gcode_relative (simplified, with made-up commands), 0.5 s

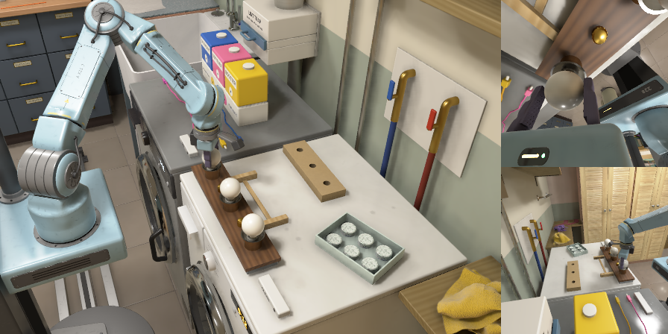R 451 -10 97, -1 -1 -100, -60 -80 1, 61. Base. Camera 135 -1005 883, 32 72 -61, 91 -41 0

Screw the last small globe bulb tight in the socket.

G91 G1 X-1.8 Y-2.5 Z21.9 A0.1 B-0.2 C-0.1 S72.0
